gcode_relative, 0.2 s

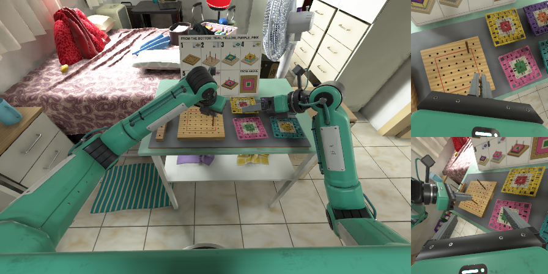R 588 -185 179, 48 66 -58, 54 -74 -41, 110. L 645 -44 113, 41 -22 -89, -46 -89 1, 5. Base. Camera 133 -2 558, 65 -1 -76, -2 -100 0

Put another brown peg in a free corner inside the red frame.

T2 G91 G1 X-5.1 Y2.2 Z-4.1 A0.5 B-0.4 C0.0 S0.0
